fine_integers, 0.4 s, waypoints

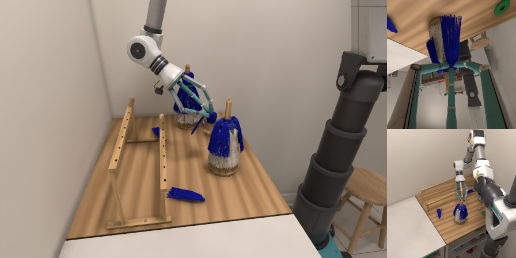R 14 -484 207, 13 74 -66, -66 56 50, 7, tips 0 -11 199, 10 5 199, -6 4 198. Base. Camera 686 -509 518, -87 -3 -49, -4 100 1
1391,-48391,20655,-8378,23964,10082,690,0,-1091,19867,1000,518,19885,-632,379,19805,0,0,0

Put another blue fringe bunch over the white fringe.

3692,-45535,22008,-9583,21002,10611,0,0,-492,19667,100,-181,19485,-132,-21,19605,0,2,0
